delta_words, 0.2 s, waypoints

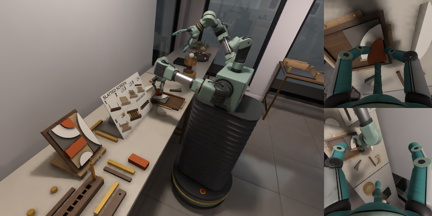R 178 345 1330, -63 76 14, -24 -36 90, 142, tips 0 -82 147, 71 41 147, -71 41 147. L 53 736 1319, -1 100 0, -99 -1 14, 39, tips 0 25 146, 25 -15 146, -24 -14 146. Base. Camera 827, 6 57 82, 99 -11 0

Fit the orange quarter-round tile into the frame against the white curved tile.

R right 0 tipaway 0m500500500 L right 2 down 9 away 21 tipaway 0 close 15t500495498i493505498m507503498 B500500500
